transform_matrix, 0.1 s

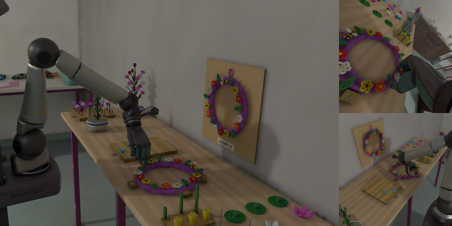R 413 -223 60, 0 0 -100, -8 -100 0, 16, tips 15 25 124, 15 68 125, 7 44 74, -10 41 66, -21 39 59. Base. Camera -92 -1206 557, 51 82 -26, 85 -52 3
matrix: 0.997 -0.079 -0.005 0.413 -0.079 -0.997 -0.004 -0.223 -0.004 0.004 -1.000 0.060; gripper: 0.016; thumb: 0.015 0.025 0.124; index: 0.015 0.068 0.125; middle: 0.007 0.044 0.074; ring: -0.010 0.041 0.066; little: -0.021 0.039 0.059
base: 0.000 0.000 0.000

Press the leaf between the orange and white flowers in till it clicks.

matrix: 1.000 -0.002 0.002 0.411 -0.002 -1.000 -0.007 -0.222 0.002 0.007 -1.000 0.060; index: 0.015 0.069 0.125; little: -0.021 0.039 0.060
